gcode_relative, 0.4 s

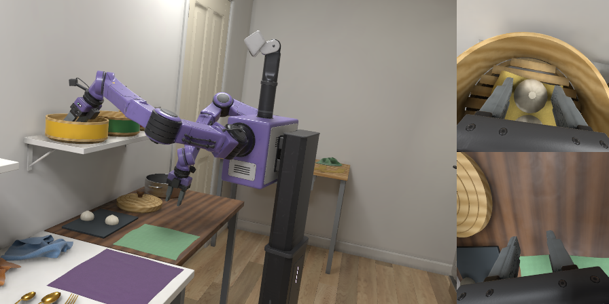R 393 63 897, 22 -4 -97, -96 -21 -21, 44. L 596 457 1212, 60 10 -80, 16 -99 0, 63. Base. Camera -567 1549 1457, 43 -88 -18, -88 -45 11

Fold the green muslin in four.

T1 G91 G1 X-44.2 Y49.3 Z43.5 A1.1 B8.8 C-0.6 S44.1
